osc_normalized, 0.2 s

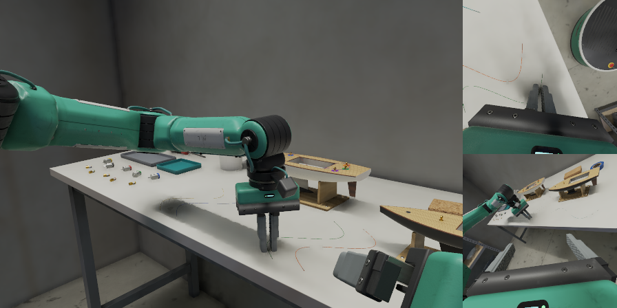R 608 -67 975, -2 90 -43, 89 -18 -42, 110. L 525 333 812, 1 -1 -100, -99 -11 -1, 8. Camera 477 -300 1153, -2 97 -25, 100 1 -4

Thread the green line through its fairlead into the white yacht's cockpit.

[0.000, 0.000, 0.000, 0.000, 0.000, 0.000, -1.00, -0.003, 0.002, 0.002, 0.016, 0.002, 0.000, 0.87]
